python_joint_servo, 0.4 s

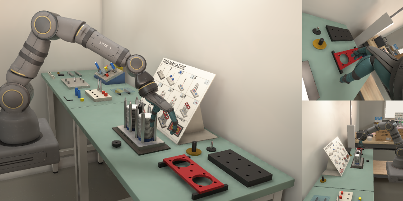R joints 15 21 -19 98 -21 32 46, 469 -299 975, -1 1 -100, 46 -89 -1, 69, tips 13 -2 105, 20 80 105, 5 80 105. Torso joints 526. Base. Camera 8 -1090 1340, 44 85 -29, 89 -46 3
arm.servo_j([0.263, 0.363, -0.339, 1.718, -0.369, 0.559, 0.808])
arm.gripper.move(0.069)
arm.move_thumb(0.013, -0.002, 0.105)
arm.move_index(0.020, 0.080, 0.105)
arm.move_middle(0.005, 0.080, 0.105)
torso.move(0.526)
base.move(0.000, 0.000, 0.000)

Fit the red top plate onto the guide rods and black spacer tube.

arm.servo_j([0.390, 0.811, -0.397, 1.179, -0.259, 0.757, 0.981])
